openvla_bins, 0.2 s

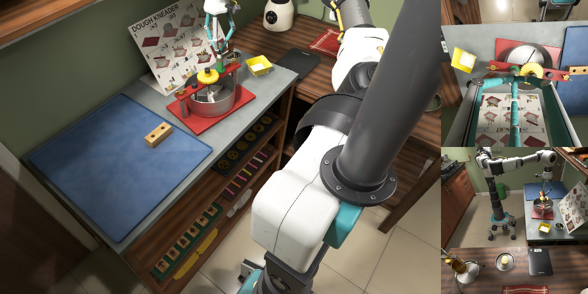R -5 -352 1073, 4 63 77, -94 28 -18, 2, tips 0 -8 199, 4 2 200, -7 4 199. Base. Camera 1677, -5 -63 -78

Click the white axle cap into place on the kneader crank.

128 128 128 128 128 128 0 128 131 128 128 128 128 130 127 128 128 128 128
